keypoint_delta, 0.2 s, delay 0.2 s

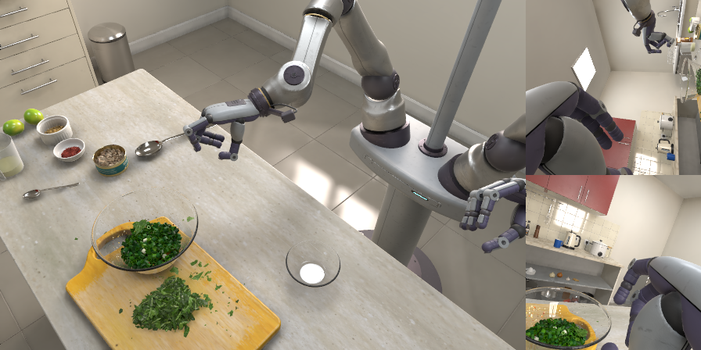R -122 628 664, -42 81 -41, -86 -49 -9, 21, tips 17 22 116, 26 82 114, 5 36 98, -11 30 88. L 357 568 415, -75 36 -55, 65 55 -53, 32, tips 16 -27 137, 25 -76 138, 6 -75 138, -14 -77 133. Camera 831, 0 72 70, 100 0 0

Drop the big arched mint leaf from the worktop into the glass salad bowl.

R507498507498498501505503502t500500500i500500500m500500500r500500500 L500500500497498502503503498t500500500i500500500m500500499r500499500
